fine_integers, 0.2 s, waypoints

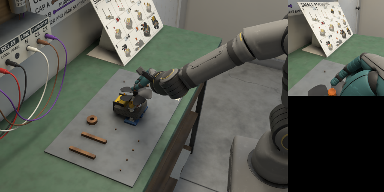R 509 -111 1004, 72 -5 -70, -6 -100 2, 12, tips 13 22 104, 13 57 106, 5 37 61. Base. Camera 296 652 1608, 18 -75 -63, -96 -26 3
50856,-11098,100418,28555,-679,12069,1215,1286,2197,10424,1254,5666,10562,492,3678,6101,0,0,0

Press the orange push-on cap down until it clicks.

51012,-10342,100207,28552,-692,12070,1249,1299,2148,10425,1221,5698,10558,509,3684,6240,-3,-8,-3
